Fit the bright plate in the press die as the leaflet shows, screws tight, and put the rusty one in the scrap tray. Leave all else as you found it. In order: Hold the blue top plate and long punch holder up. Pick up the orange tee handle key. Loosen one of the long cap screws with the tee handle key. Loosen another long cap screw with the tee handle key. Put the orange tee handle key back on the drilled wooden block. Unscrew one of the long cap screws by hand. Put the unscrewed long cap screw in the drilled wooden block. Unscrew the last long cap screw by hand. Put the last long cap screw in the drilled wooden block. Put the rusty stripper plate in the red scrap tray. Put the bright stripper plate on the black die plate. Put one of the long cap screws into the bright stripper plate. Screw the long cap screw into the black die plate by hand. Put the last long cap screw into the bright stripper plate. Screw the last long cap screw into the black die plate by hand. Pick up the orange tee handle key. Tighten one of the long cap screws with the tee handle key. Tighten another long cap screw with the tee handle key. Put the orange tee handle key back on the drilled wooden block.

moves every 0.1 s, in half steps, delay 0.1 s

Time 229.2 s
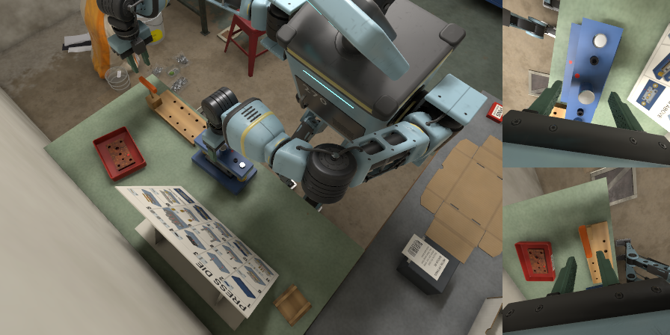C564 R422687426500600500568500574034e461653490 L489706366500600500437500422078e547641316

L516434515
L531434531
L548446546
L560460559
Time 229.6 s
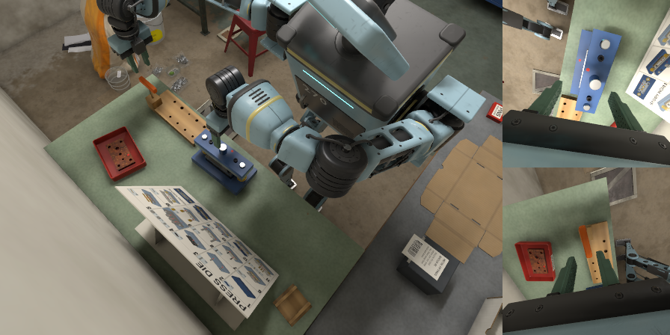C564 R422687426500600500568500574034e461653490 L495693372500600500437500422078e548633316

L561474560
L556482554
L540488540
L525492524
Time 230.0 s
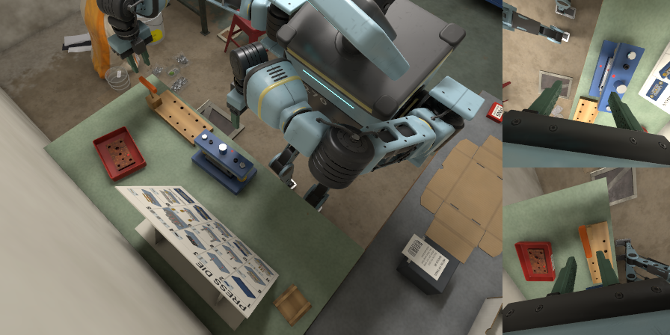C564 R422687426500600500568500574034e461653490 L507688383500600500437500422078e549628319

L512496510
hold
L500500500
L500500500500502500500
hold
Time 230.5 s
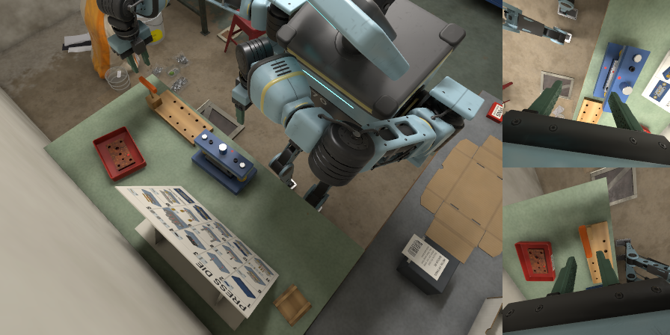C564 R422687426500600500568500574034e461653490 L509687385500600500437500423078e549628319

hold
hold
hold
hold
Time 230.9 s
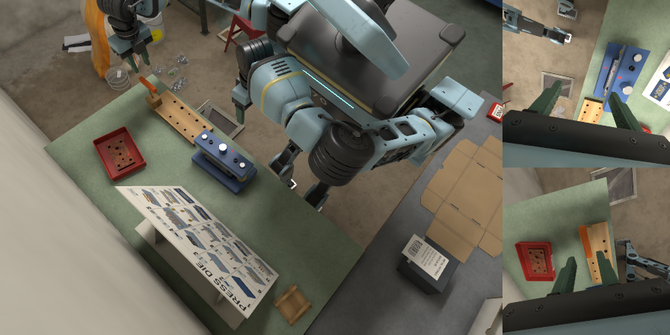C564 R422687426500600500568500574034e461653490 L509687385500600500436500423078e549628319

hold
hold
hold
hold
